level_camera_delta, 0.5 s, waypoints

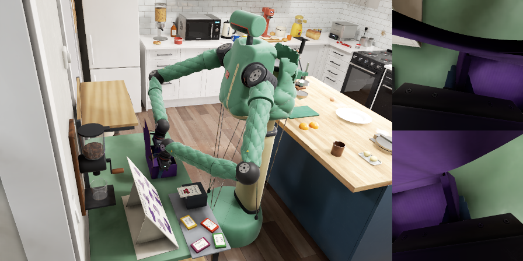R -198 1164 1647, -25 97 -7, -29 -1 96, 9. L -145 1166 1433, -23 97 -6, -27 0 96, 10. Base. Camera 1194, 3 51 86, 100 -6 0

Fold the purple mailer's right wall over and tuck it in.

R517509481500500500497 L514508480499501500499 B500500500
